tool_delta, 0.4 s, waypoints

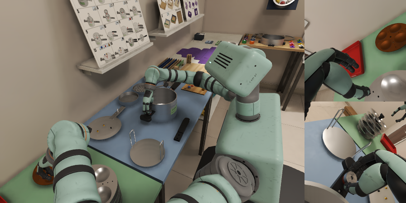R -49 574 756, 0 100 -1, -43 0 -90, 19, tips 12 22 104, 21 54 106, 5 54 105. L -309 469 316, 0 100 0, 100 0 -7, 44, tips 12 -11 105, 17 -67 105, 3 -68 105. Base. Camera 685, -3 56 83, 100 5 0

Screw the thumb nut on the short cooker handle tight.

R500500499500500500508t500495500i500505500m500505500 L500500500500500500499t500500500i500501500m500500500 B500500500
